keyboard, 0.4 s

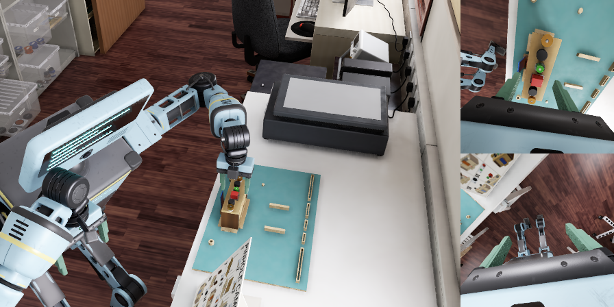R -326 924 731, 0 100 0, -62 0 -79, 110. L 30 1127 1161, 0 100 0, 97 0 -23, 66. Base. Camera 1257, 1 65 76, 100 -1 0

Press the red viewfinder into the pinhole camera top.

L> d3 r49 w51 z4
